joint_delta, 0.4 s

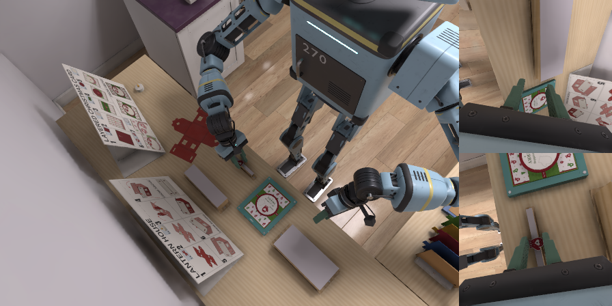R joints 54 30 -67 93 -113 68 -37, 425 -64 841, 1 43 -90, 100 0 0, 27. L joints 26 64 -39 129 40 -65 -53, 395 288 922, 50 -16 -85, 81 -26 53, 40. Torso joints 514. Camera 705 331 1974, -22 -36 -91, -73 68 -10

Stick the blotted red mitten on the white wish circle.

R517494505517501521531498 L500500500500500501500500
